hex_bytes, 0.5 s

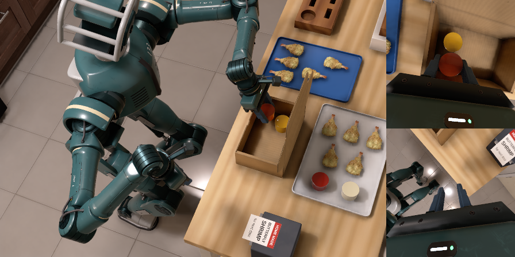R -175 1355 670, 29 93 23, 61 1 -79, 30. L 73 1493 947, 37 92 -15, -38 1 -92, 48. Base. Camera 1563, -9 85 52, 99 11 0

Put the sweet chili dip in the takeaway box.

800800800800800800B947577E19A38067FA8076CC800800800
